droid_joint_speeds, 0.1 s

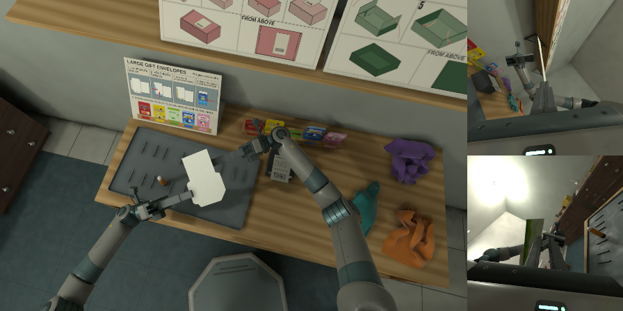R joints 40 21 -42 75 -48 75 -14, 584 32 282, -28 96 6, 28 15 -95, 19. L joints 13 45 -40 99 -13 56 134, 486 121 271, 12 -92 37, -36 31 88, 0. Torso joints 820. Base. Camera 283 6 1131, 35 -5 -93, -12 -99 1

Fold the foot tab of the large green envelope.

[0.09, -0.20, -0.27, -0.09, -0.46, -0.39, 0.04, 0.85, 0.05, 0.23, 0.05, -0.22, 0.00, 0.11, -0.03, 1.00, 0.000, 0.000, 0.000, 0.00]
